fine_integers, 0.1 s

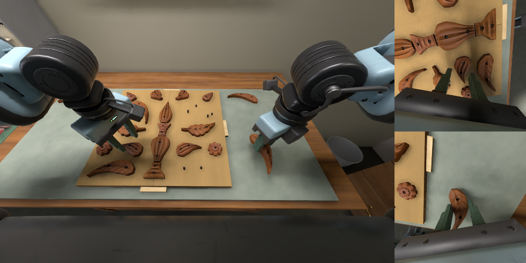R 402 -186 65, 0 0 -100, 43 -90 0, 36. L 410 196 70, 1 0 -100, -90 44 0, 40. Base. Head 0 55. Camera 219 -1 386, 57 0 -82, 0 -100 0
40214,-18635,6495,-30623,-6873,-69,3569,41031,19568,6995,-16559,26620,-11,3993,0,0,0,-3,9605

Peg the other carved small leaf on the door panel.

39593,-16296,7348,-30014,-9152,-50,2572,43090,22433,7453,-20328,23866,5,3693,2,6,0,-1,9596
